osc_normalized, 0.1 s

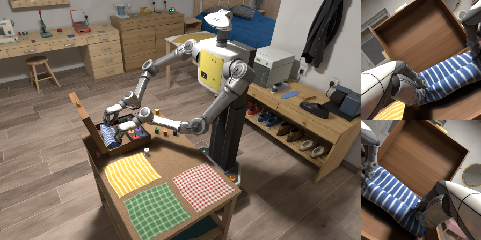R 737 -267 73, 43 8 -90, 90 1 43, 0, tips 18 46 133, 26 57 137, 7 57 135, -11 52 131. L 735 -93 73, 43 -7 -90, -90 -1 -43, 0, tips 19 -52 132, 28 -61 137, 6 -59 134, -11 -53 131. Base. Camera 1045 1047 1054, -45 -67 -59, -84 54 2

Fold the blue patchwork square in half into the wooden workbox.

[-0.026, -0.001, -0.008, 0.000, 0.028, 0.000, 1.00, 0.000, 0.000, 0.000, 0.000, 0.000, 0.000, 0.000, 0.000, 0.000, 0.000, 0.000, 0.000, -0.029, 0.002, -0.007, 0.001, 0.027, 0.000, 1.00, 0.000, 0.000, 0.000, 0.000, 0.000, 0.000, 0.000, 0.000, 0.000, 0.000, 0.000, 0.000, 0.000, 0.000, 0.000]
